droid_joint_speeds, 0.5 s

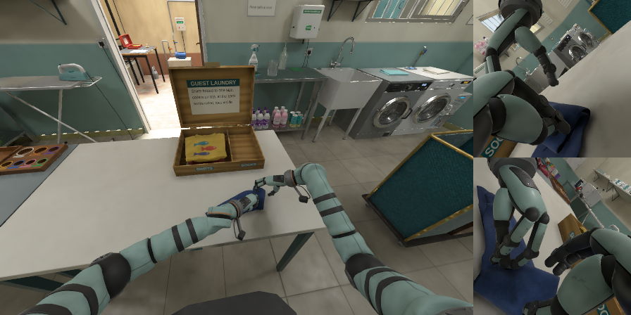R joints 23 24 0 91 100 -93 -30, 491 -189 865, 12 30 -95, 36 88 32, 44, tips 13 11 105, 18 68 105, 3 67 105. L joints 44 14 -63 84 16 -29 42, 458 -150 828, 29 -41 -87, -49 71 -50, 0, tips 11 -45 101, 17 -33 102, 3 -42 105. Torso joints 276. Base. Head -9 37. Camera 127 -14 1410, 73 -12 -68, -15 -99 1

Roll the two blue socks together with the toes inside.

[-0.02, -0.04, 0.03, -0.11, 0.02, 0.04, -0.17, 0.64, 0.001, 0.016, -0.002, 0.000, -0.008, -0.001, 0.000, -0.005, -0.001, 0.00, 0.00, 0.00, 0.00, 0.00, 0.00, 0.00, 1.00, 0.000, 0.000, 0.000, 0.000, 0.000, 0.000, 0.000, 0.000, 0.000, 0.000, 0.000, 0.000, 0.000, 0.00, 0.00]
